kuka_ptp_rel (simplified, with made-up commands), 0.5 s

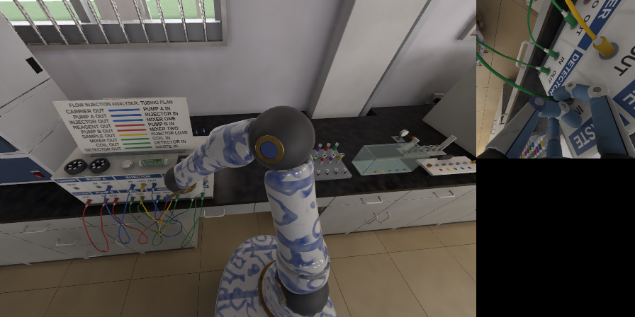R joints -14 24 40 121 -64 41 103, 425 282 143, 46 -1 -89, 89 -3 46, 14, tips 0 28 103, 8 0 128, -8 0 128. Torso joints 543. Base. Head -5 47. Camera 20 144 747, 68 -6 -73, -9 -100 0

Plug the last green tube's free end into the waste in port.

GRIP(34.0)
SET_thumb({thumb_x 0.0, thumb_y 0.0, thumb_z -2.0})
SET_index({index_x 24.6, index_y 10.3, index_z 24.5})
SET_middle({middle_x -25.5, middle_y 10.7, middle_z 24.4})
